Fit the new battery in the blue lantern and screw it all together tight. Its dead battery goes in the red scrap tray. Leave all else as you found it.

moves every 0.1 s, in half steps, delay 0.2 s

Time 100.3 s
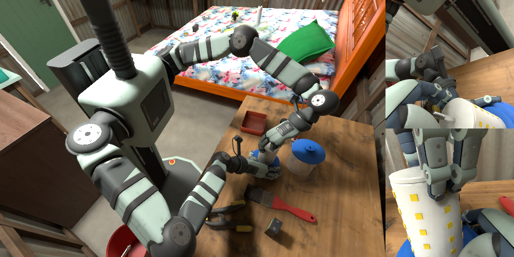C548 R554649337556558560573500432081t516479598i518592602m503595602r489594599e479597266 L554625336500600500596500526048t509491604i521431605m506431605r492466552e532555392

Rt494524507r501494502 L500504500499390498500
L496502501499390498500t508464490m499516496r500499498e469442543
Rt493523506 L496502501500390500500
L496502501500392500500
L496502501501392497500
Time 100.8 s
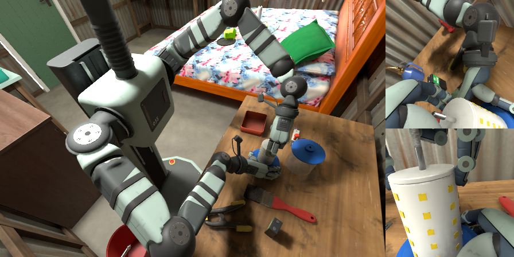C548 R554649337556557560573500432081t515478598i519591603m504595603r490594600e479597266 L554625336501600500528500596048t513492605i520431605m505432605r492466549e525537404

R498506505t493522506m500486502r502493502 L496502501501392497500t504463490r500499499
L496500501499392498500
Rt492521506 L497500499499392498500
L497500499501390497500
L499498498501390497500
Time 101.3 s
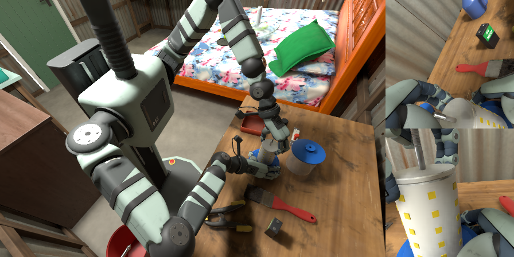C548 R554649337556557560573500432081t515478598i519591603m504595603r490594600e479598265 L554625337500600500436500577048t514492605i520431605m504432605r492465547e514526400

Rt491520505m501485502 L499498498499390496500e471528410
L501498497499390496500e501548427
L499496498499414496500t504463490r499499500e517550449
Rt491518505r501492502 L499498498499456498500
L499498498499486498500
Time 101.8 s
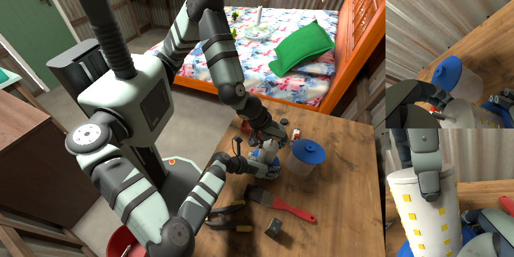C548 R554649337556557560573500432081t515478598i519591603m504595603r490594600e479598266 L554625337499600500400499490048t513492605i520431605m504432605r492464547e505529378

hold
hold
L502498499500502500500t503481497i499509499m500508498
L502498499500504500500t501500500i500501500m500501500
L500498500499504498500t500501500i500499500m500499500
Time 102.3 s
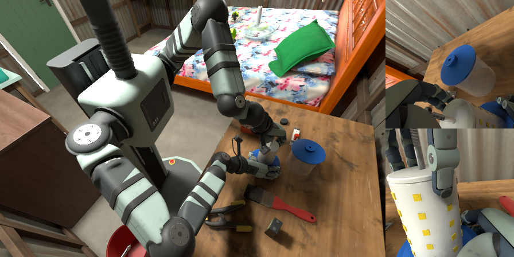C548 R554649337556557560573500432081t514478598i519591603m504595603r490593600e479598266 L554625337500600500404500471048t511491604i520431605m504432605r491464547e506533375

hold
Lt500499500i500499500m500499500
Lt501500500i500499500m500499500
Rt492518505i498480504m500484503r502491503 Lt501504500i500495500m500495500
L500498500500508500500t502507500i500492500m501491500r500501504
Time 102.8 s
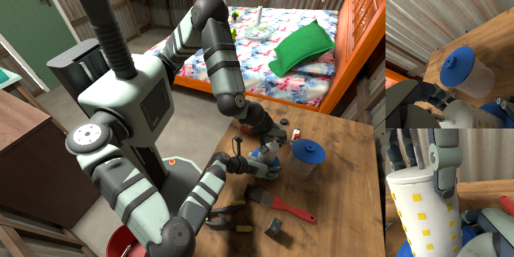C548 R554649337556557560573500432081t514478598i519591603m504595603r490593600e479598266 L554625336500600500404500473053t511495604i520429605m504430605r491464547e506533375

L501500502501546502500t501507500i500491500m501490500
Rr501490503 L500500504501586502500t501503500i500495500m501495500r500501504
L498500507501608502500i500499500m501500500r501501504
L498502505499612503500t500499500i500502500r501501504
Rm501484502r502488503 L499502503499612503500
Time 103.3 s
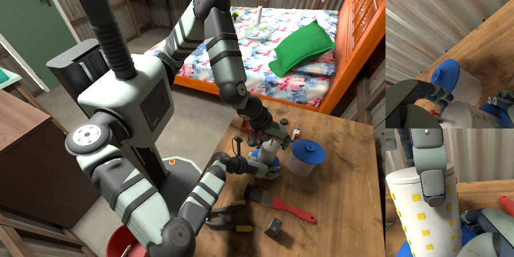C548 R554649337556557560573500432081t515478598i519591603m504594603r491593601e479598266 L554625336500600501401500514069t512501604i520419605m505420605r491465551e508529383

L499502503499614503500t500499500r500501502
L499500503499614503500
L499498503499612503500
L499498503499614503500
L501500502499614503500
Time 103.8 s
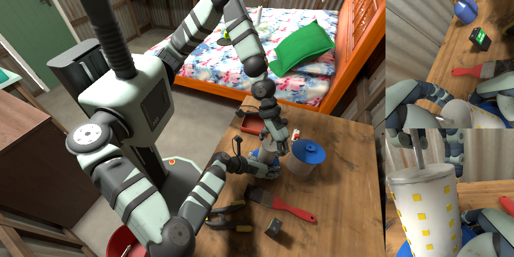C548 R554649337556557560573500432081t515478598i519591603m505594603r491593601e479598266 L554625337500600501460499592066t513500604i520421605m506421605r492466555e520530408

L501500502499612503500
L499498503499612503500
L499498503499612503500
L499498503501612502500
L499500503500612500500
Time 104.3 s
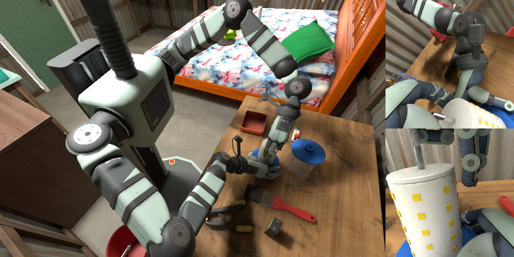C548 R554649337556557560573500432081t515478598i519591603m505594603r491593601e479597266 L554625337500600500558500581066t513500604i520421605m506421605r492466555e529541405

L499498503501604502500
L497498503501566502500
hold
hold
Rt493518506i497480504m500483503r502487503
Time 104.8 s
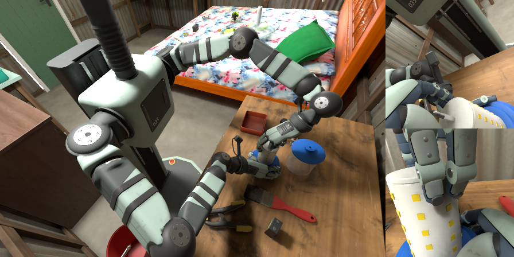C548 R554649337556557560573500432081t515478598i519591603m505594603r491593601e479597266 L554625337500600500599500514066t513500604i520421605m506421605r492466555e532557389

Lt500498500i500501500m500501500
Lt500494500i500505500m500505500
hold
Ri497483503m501487502r501489503 Lt500494500i500504500m500505500
Lt500495500i500505500m500505500
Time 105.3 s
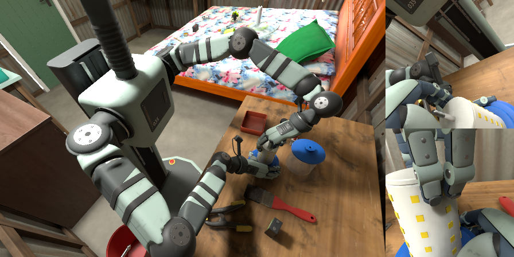C548 R554649337556557560573500432081t515477597i519588604m504592604r491591602e479597266 L554625337500600500599500514060t513497604i520424605m506424605r492466555e532557389

Lt500495500m500505500
Lt500495500i500499500m500500499
Li500502500m500502499
Lt500488499i500506500m500506499r500500498
Lt501482498i499511500m500511499
L498500501500494500500t501481497i499511499r500500497
Rt493519506m500486501r501488503 L498500501500456500500t501480497i499512499m500512498
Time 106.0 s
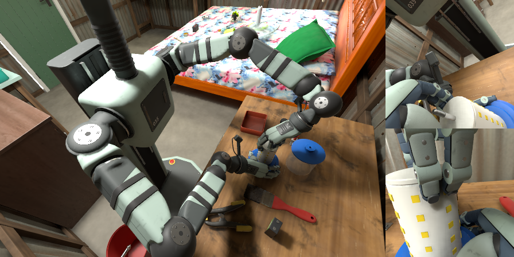C548 R554649337556557560573500432081t515477598i519588604m505592604r491591602e479597266 L554625337500600500599500514051t513490604i520427605m506428605r492466554e532557389

L498500501499412498500r500500498
L498500501499390498500r500500498
L496500501499388498500t500479497m499510499r500500498e486436573
L497502499499388498500
L497502497499388498500i498509500r500500498
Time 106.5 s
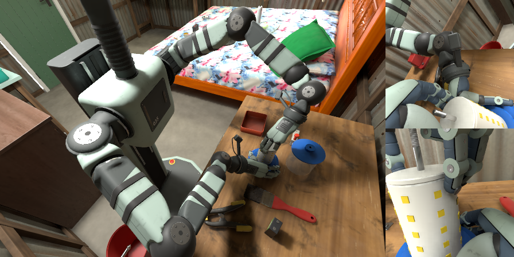C548 R554649337556557560573499432081t514477598i519588604m505592604r491591602e479597266 L554625337500600500578500562049t513491605i521429605m506430605r492466551e531547399

L497502497499388498500
L497502497499388498500
L499502496501388497500t503477497m500507499r500499498
L499502496501388497500
L498502494499386498500e462474431
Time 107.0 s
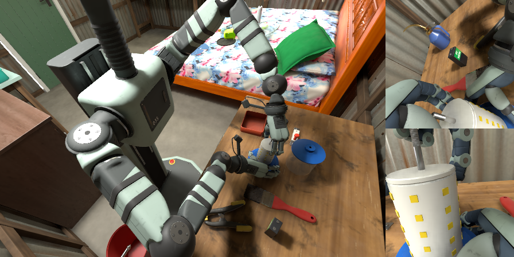C548 R554649337556557560574499432081t514477598i519588604m504592604r491591602e479597266 L554624337500600500477500597049t511492605i520430605m505431605r492466549e524533411

L498500494499386498500
L500500494501386497500t505477496r500499500
L500498494501386497500
L500498494499386496500
L500498494499392496500
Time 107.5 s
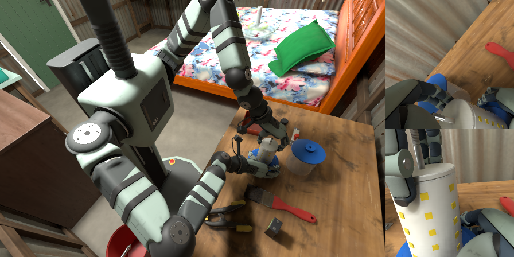C548 R554649337556557560573499432081t514477598i519589604m504592604r491591602e479597266 L553624337500600501405499531049t510492604i520430606m505430605r492465547e512527393

L498498494499430498500
hold
Lt506478497m501510498r500499499
hold
Lt505484498i499508499m501507498
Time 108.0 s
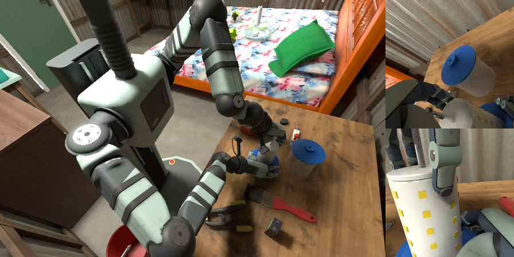C548 R554649337556557560573500432081t515477598i519589604m504592604r491591602e479597266 L553624337500600500404500471049t511491604i520429606m504429606r492464547e506532375

Lt501494500i500503500m500502500r500501501
L500500496500504500500t499500500i500499500m500499500r500501501
Lt499500500
Lt500500499i500499500m500499500
Lt501500500i500498500m500499500
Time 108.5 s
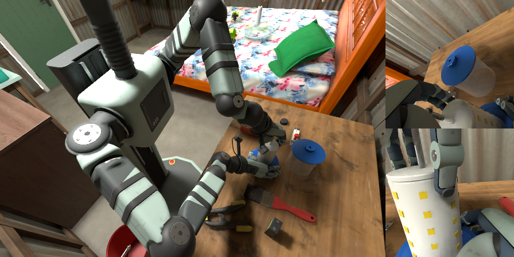C548 R554649337556557560573499432081t514477598i519589604m505592604r491591602e479597266 L553624337501600500404501472052t510493604i520428606m505428606r492465547e505532375

L498500501498508501500t501502500i500496500m500497500
L499500503501546502500t501507500i500493500m500494500r500501502
L500500504501588502500t501507500i500493500m500494500r500501504
L500502504501608502500i500496500r500502505
L497502503499612503500t501501501i500499500m501499500r500501505
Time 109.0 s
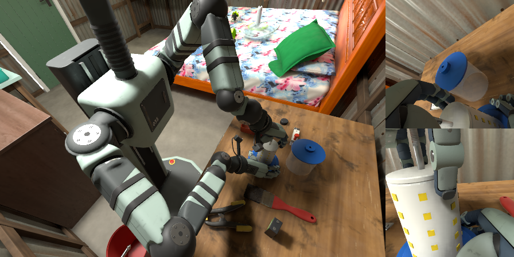C548 R554649337556557560574500432081t515477597i519589604m505593604r491591602e479597266 L553624336500600500401500486059t511496604i520424606m505425606r492465548e506530378

L497502503500614504500i500501500r500500504
L499500503499614503500
L499500503499612503500e555536586
L498500501499614503500r500500501
L500500500499614503500
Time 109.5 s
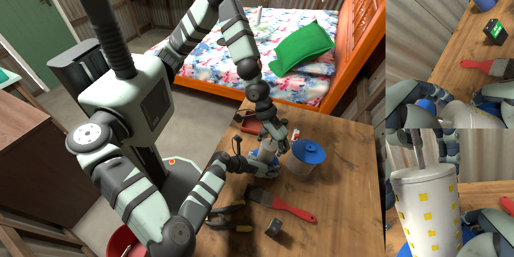C548 R554649337556557560573500432081t515477597i519589604m504593604r491591602e479597266 L553624337500600501443500582067t512500605i520421606m506421606r492466555e517528404

L501498502499614503500
L501498502499612503500
L499500503499612503500
L499500503499612503500
L499498503501612502500
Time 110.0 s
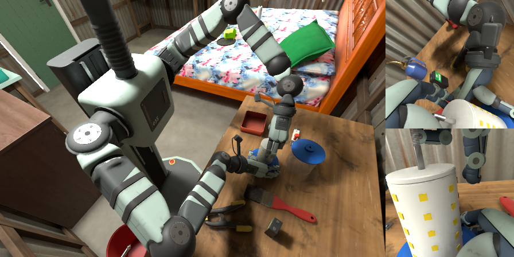C548 R554649337556557560573500432081t515477597i519589604m504592604r491591602e479597266 L554624337500600500540500591066t512500605i520421606m506421606r492466555e527538409

L499498503500612500500
Rt491519506i498482503r502487502 L499498503500604500500
Rt490522506i498477504m500481503 L497500503501564502500
Rt490526506 L497500503503524501500
L497498503
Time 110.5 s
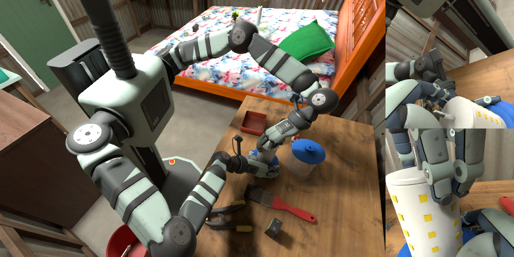C548 R554649337556557560573500432081t517477598i519588604m504591604r491590602e479597266 L554624337501600499598500518066t512500605i520421606m506421606r492466555e532554391

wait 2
Rt488526506
Lt501499500i500502500m500503500
Lt501497500i500504500m500504500
Lm500504500
Li500503500m500505500
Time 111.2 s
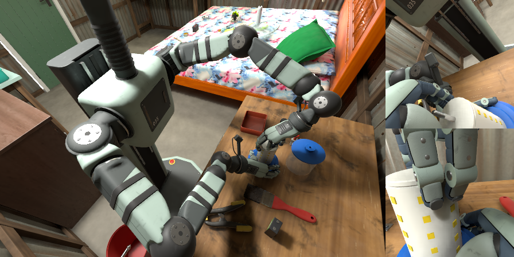C548 R554649337556557560573500432081t517478598i519587605m504591606r491590602e479597266 L554624337500600500599500514064t512499605i520422606m506423606r492466555e531556389

Rt487527505i499479503m501481501 Lt500498500i500504500m500505500
Lt500498500m500505500
Li500504500m500500499
Lt500498500i500504500
Lt500498500i500499500
Lt500498500
Rt485527505i498478503r502488503 Lt500498500
Lt500497500i500499500
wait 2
Li500501500m500502500
Lt500491499i500505500m500506500r500500498
